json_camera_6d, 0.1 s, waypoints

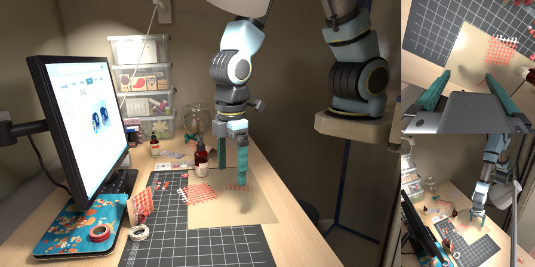R 74 93 604, 5 94 33, -41 -28 86, 80. Camera 387, -5 -95 -31
{"arm": {"position": [0.074, 0.093, 0.604], "rotation": [-0.909, 0.180, -0.377, -0.415, -0.285, 0.864], "gripper": 0.080}}

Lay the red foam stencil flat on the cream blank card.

{"arm": {"position": [0.002, 0.114, 0.674], "rotation": [-0.933, 0.163, -0.322, -0.358, -0.300, 0.884], "gripper": 0.080}}
